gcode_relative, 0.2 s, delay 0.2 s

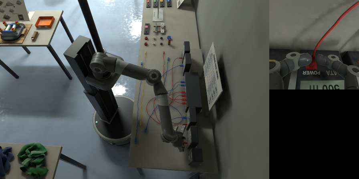R 778 -140 51, 39 25 -88, -43 90 6, 5, tips 0 -17 159, 30 123 158, 0 12 160, -30 120 161. Base. Camera 730 -588 1507, -30 42 -86, 89 45 -8

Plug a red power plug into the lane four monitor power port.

G91 G1 X-0.5 Y0.0 Z-0.6 A0.0 B0.0 C0.0 S15.5
M100 (thumb) 0.0 1.3 -0.9
M100 (ring) 0.0 1.7 -0.6
